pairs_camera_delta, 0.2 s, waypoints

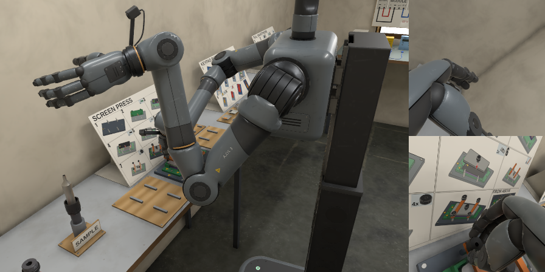R -155 68 1298, 2 87 48, -10 -48 87, 16, tips 12 30 123, 25 62 124, 6 63 124, -13 41 57. L -296 -129 665, -93 2 36, 28 -61 75, 96, tips 17 13 122, 29 -106 123, 6 -107 125, -18 -107 121. Base. Camera 1545, -3 -88 -48

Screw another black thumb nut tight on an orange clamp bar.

R: position x=+1 y=-1 z=+1 rotation rx=+0.0 ry=-1.3 rz=-0.7 grip=-14 thumb thumb_x=+3 thumb_y=+8 thumb_z=-2 index index_x=+0 index_y=-3 index_z=-1 middle middle_x=+0 middle_y=-4 middle_z=-1 ring ring_x=+0 ring_y=+0 ring_z=+0 | L: position x=+1 y=-1 z=+0 rotation rx=+0.0 ry=+0.0 rz=+0.1 | base forward=+0 left=+0 turn_left=+0.0
